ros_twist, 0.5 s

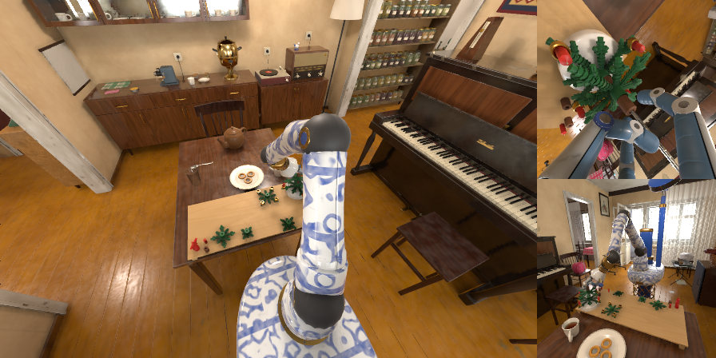R 550 -197 165, 19 -63 -75, 21 -72 66, 38, tips 0 28 102, 24 11 145, -23 14 145. Base. Head -18 47. Camera 16 126 778, 65 -21 -73, -31 -95 0

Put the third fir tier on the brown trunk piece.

twist: {linear: {x: -0.006, y: 0.021, z: 0.008}, angular: {x: 0.00, y: 0.00, z: 0.00}}
gripper: {position: 0.038}
thumb: {thumb_x: 0.000, thumb_y: 0.000, thumb_z: 0.000}
index: {index_x: -0.006, index_y: -0.001, index_z: 0.002}
middle: {middle_x: 0.003, middle_y: -0.002, middle_z: 0.001}
cmd_vel: {linear: {x: 0.000, y: 0.000}, angular: {z: 0.000}}
head: {pan: 0.00, tilt: 0.00}
